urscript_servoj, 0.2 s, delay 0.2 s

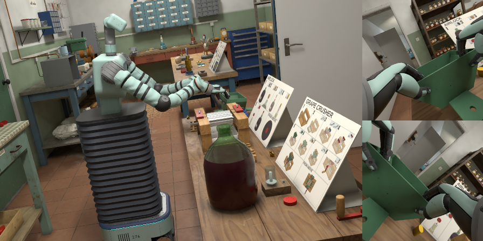R joints 52 19 -37 78 20 -72 71, 660 -74 871, 34 1 -94, 94 2 34, 0, tips 13 33 104, 20 45 105, 5 45 105. L joints 43 15 -22 78 29 -51 55, 657 56 871, 31 -42 -85, -94 -2 -34, 0, tips 14 -31 104, 20 -45 106, 4 -41 106. Torso joints 246. Base. Camera 352 -2209 1409, 1 96 -27, 99 -6 -15
servoj([0.9004, 0.3246, -0.6442, 1.3582, 0.3413, -1.2483, 1.2360]) # right
rq_move(254) # right
set_thumb([0.013, 0.033, 0.104]) # right
set_index([0.020, 0.045, 0.105]) # right
set_middle([0.005, 0.045, 0.105]) # right
servoj([0.7544, 0.2595, -0.3921, 1.3665, 0.4987, -0.8938, 0.9599]) # left
rq_move(255) # left
set_thumb([0.014, -0.031, 0.104]) # left
set_index([0.020, -0.045, 0.106]) # left
set_middle([0.004, -0.041, 0.106]) # left
set_torso([0.246])
set_base([0.000, 0.000, 0.0000])

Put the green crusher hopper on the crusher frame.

servoj([0.9191, 0.3327, -0.6187, 1.4053, 0.3891, -1.3167, 1.2280]) # right
rq_move(255) # right
set_thumb([0.015, 0.044, 0.100]) # right
set_index([0.019, 0.038, 0.102]) # right
set_middle([0.005, 0.039, 0.102]) # right
servoj([0.7725, 0.2679, -0.3726, 1.4179, 0.5326, -0.9692, 0.9779]) # left
set_thumb([0.014, -0.044, 0.100]) # left
set_index([0.018, -0.037, 0.103]) # left
set_middle([0.004, -0.035, 0.102]) # left
